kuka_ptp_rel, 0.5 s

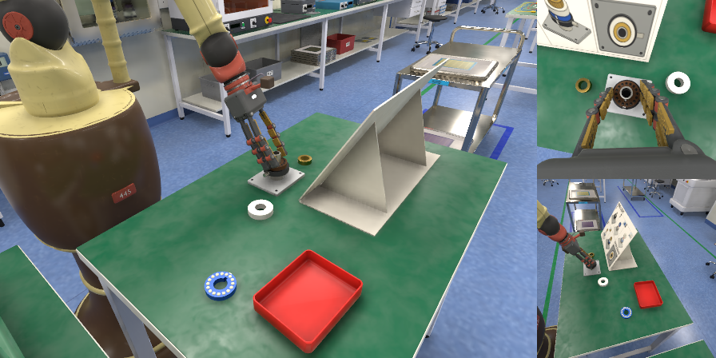R joints -42 -9 71 95 -100 15 -52, 454 283 74, 49 9 -87, 18 -98 0, 55. Torso joints 257. Camera 908 -298 486, -53 65 -55, 78 62 -3

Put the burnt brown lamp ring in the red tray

PTP_REL {A1 0.05, A2 -0.07, A3 -2.16, A4 1.91, A5 1.05, A6 -0.07, A7 -1.13}
GRIP(43.2)
